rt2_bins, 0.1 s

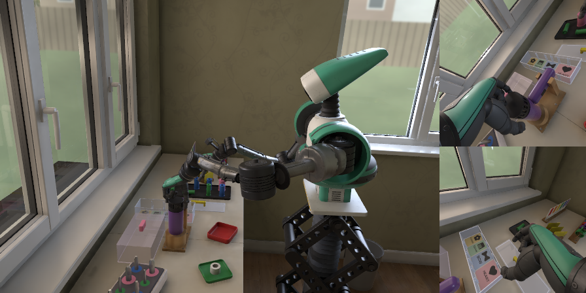R 541 -186 936, 39 32 -86, 63 -78 0, 42, tips 15 8 124, 15 85 125, 6 44 74, -10 40 66, -21 39 59. L 562 95 942, -1 1 -100, -93 36 2, 46, tips 15 -5 124, 15 -89 126, 6 -43 74, -10 -40 66, -22 -39 59. Base. Camera 274 1236 1563, 11 -94 -32, -99 -13 4

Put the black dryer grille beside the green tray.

0 128 128 128 128 128 128 145 128 128 128 128 128 128 128 128 128 128 128 128 128 128 128 129 128 129 127 127 99 132 128 128 128 128 128 128 128 128 128 128 128 128 128 128 128 128 128 128
